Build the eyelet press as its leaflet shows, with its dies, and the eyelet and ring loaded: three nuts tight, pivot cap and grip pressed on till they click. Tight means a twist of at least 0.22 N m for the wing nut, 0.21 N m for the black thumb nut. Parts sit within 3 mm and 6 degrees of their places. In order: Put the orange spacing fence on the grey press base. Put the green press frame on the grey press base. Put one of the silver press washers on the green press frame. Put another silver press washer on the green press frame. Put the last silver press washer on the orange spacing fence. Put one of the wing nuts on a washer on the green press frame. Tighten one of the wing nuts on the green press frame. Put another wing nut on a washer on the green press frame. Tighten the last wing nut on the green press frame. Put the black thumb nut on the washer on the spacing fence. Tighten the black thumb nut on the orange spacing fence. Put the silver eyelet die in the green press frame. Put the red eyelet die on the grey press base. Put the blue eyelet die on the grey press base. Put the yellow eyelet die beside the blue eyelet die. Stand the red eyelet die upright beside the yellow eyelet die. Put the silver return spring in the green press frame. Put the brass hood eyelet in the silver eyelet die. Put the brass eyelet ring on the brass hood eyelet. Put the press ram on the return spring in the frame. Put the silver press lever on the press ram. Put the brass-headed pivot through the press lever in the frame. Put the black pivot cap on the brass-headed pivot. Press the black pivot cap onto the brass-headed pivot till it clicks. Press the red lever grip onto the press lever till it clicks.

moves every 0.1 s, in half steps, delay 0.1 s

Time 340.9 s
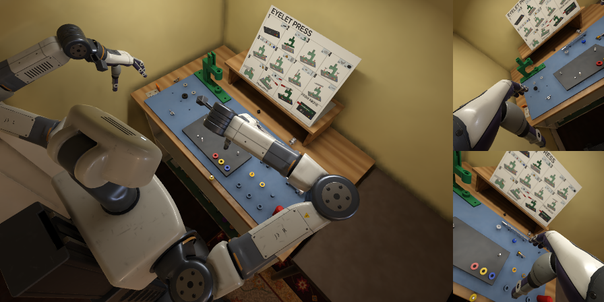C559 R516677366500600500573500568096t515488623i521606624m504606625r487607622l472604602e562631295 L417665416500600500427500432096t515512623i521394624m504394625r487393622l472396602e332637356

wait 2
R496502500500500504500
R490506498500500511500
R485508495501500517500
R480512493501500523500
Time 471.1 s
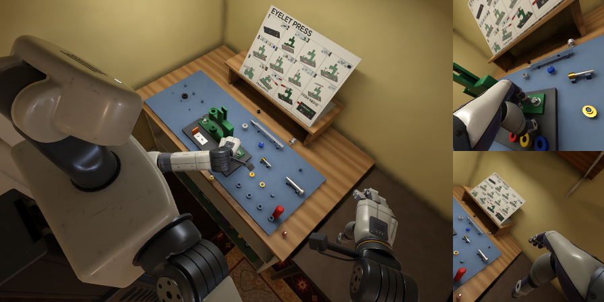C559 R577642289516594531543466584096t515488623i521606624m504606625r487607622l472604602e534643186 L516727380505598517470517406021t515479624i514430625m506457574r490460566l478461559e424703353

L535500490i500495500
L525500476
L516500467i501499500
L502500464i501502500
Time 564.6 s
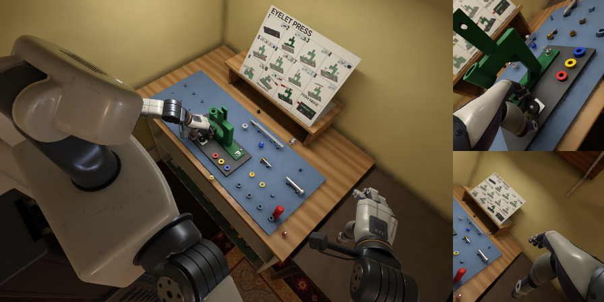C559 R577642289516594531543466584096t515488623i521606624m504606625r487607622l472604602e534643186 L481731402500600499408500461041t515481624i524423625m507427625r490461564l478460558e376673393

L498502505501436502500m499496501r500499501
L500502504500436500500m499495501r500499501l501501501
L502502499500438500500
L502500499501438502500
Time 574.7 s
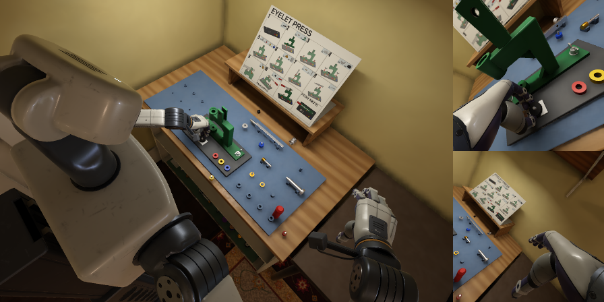C559 R577642290516594531542466584096t515488623i521606624m504606625r487607622l472604602e534643186 L480731403500600501426500432017t514472624i525440626m506441622r490458559l478460554e378682384

L504506494497574499500t502474491i496521492l500500499
L502506495497574499500
L502506495499550498500t497470489i495523491m500502500r500499499
L499506494499524498500
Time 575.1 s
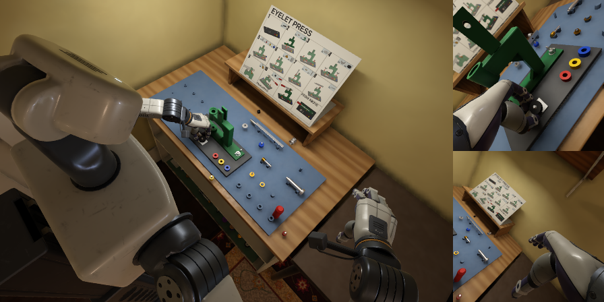C559 R577642290516594531542466584096t515488623i521606624m504606625r487607622l472604602e534643186 L481731403499600500407499463019t521475625i526438627m506444620r490458558l479459553e376671395

Lt490467488m500502500r500499499l500499499
Lt490466487m500502499
Lt490465487m500502499r500500499
Lt495482495i497513496m500500499
Lt500501500i500501500m500499501r500500501l500501501
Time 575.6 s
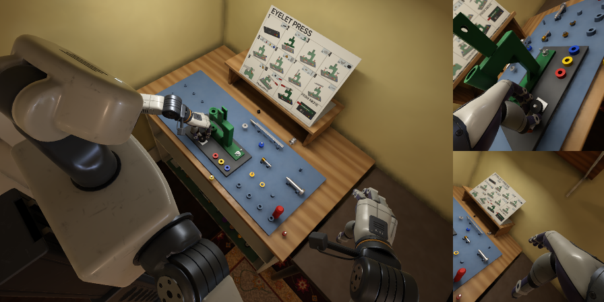C559 R577642290516594531543466584096t515488623i521606624m504606625r487607622l472604602e534643186 L481731403500600500403500476018t525475625i526437627m506447620r490457557l478458552e376669397

Lt500503500i500498500m500496501r500500501
Lt500505500i501496500m500495502
Lt498510500i500487499m500487502r500500502l501500501
Lt494511500i500486498m500485503r500500503l500500502
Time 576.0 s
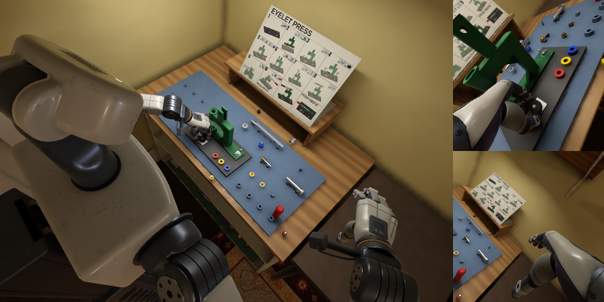C559 R577642290516594531543466584096t515488623i521606624m504606625r487607622l472604602e534643186 L481731403500600500403500478022t524476624i525434627m506444621r490458558l478459552e376669397

Lt491507500i499489497m501487503r500502506l501502503
Lt493498500i498493498m501492503l501502503
L502500499i499501500l501501503
Lt499495500i499505501r500500502l501501502
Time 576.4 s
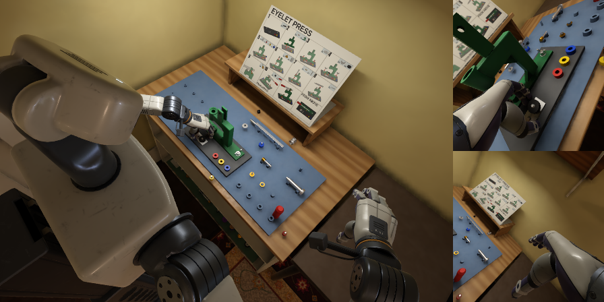C559 R577642290516594531543466584096t515488623i521606624m504606625r487607622l472604602e534643186 L481731402500600500402500478046t516485625i524420624m506428625r490460564l479461556e376669397

L502500499500488500500t499495500i500501501m500501500r500500502l500500503
L500500500500466500500t500491499i500501500m500504499r500500501l500500501
L499502498500448500500t499498500i500502500m500499500r500500501l500500501
L500500500502440499500m500497500l500500501
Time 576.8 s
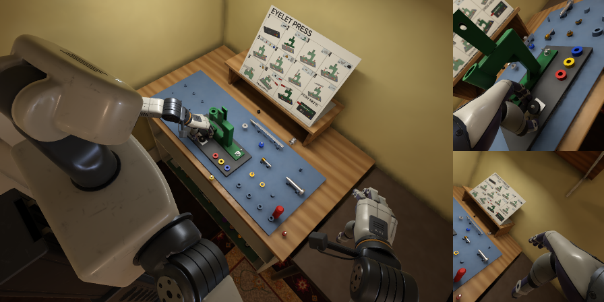C559 R577642290516594531542466584096t515488623i521606624m504606625r487607622l472604602e534643186 L481731402500600499406500465038t515480624i524423625m507430625r490460566l479461558e376671395

L501500502502438499500m499495501e516554452
L500500504501438502500i500501500m499494501
L500502504501436502500
L501502502500438500500m499495501
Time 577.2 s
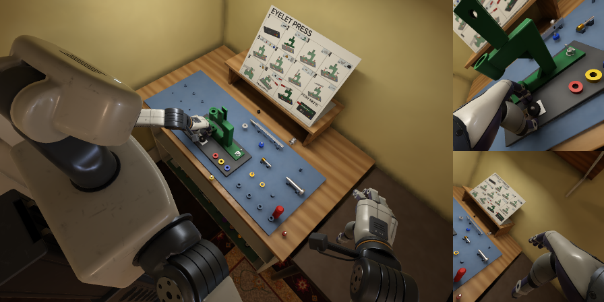C559 R577642289516594531542466584096t515488623i521606624m504606625r487607622l472604602e534643186 L481731402500600500428500430039t515480625i523425625m506427625r490459566l478461559e378681385

L500500500500438500500m500498500
L499500498501438502500
L501502497501450502500m500501500
L501502497501472502500m500502500
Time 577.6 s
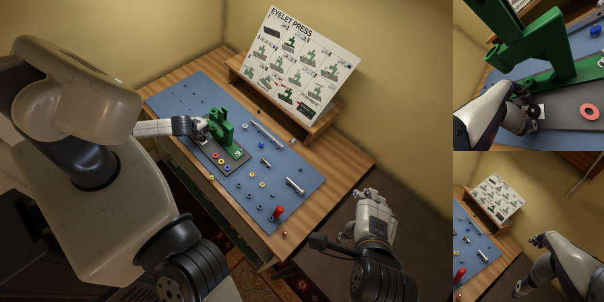C559 R577642289516594531543466584096t515488623i521606624m504606625r487607622l472604602e534643186 L480731402501600500458500409041t515481625i524426625m506423626r490459566l478461559e386692374

hold
Lt501499499
Lr500501500
Lt502499499
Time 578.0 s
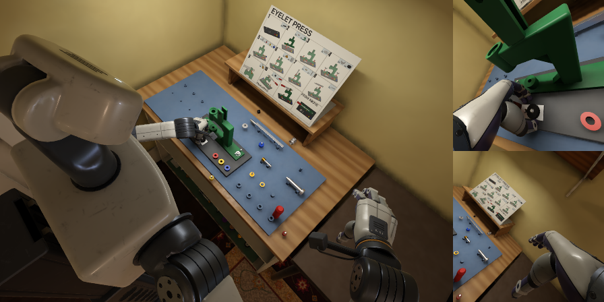C559 R577642290516594531542466584096t515488623i521606624m504606625r487607622l472604602e534643186 L481731402500600500470500405041t514481624i524426625m506425626r490460566l478461559e390695371

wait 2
L501502502i500501500m500501499
Lt500494500i500503500m500504499r500499499l501499499
Lt501488499i500506499m500506498r500500497l501500497
Lt501485498i499507499m500507499
Lt501490498i500503499m500504499r500500497l501500497
L500502500t501493499m500503500r500500497l501500497
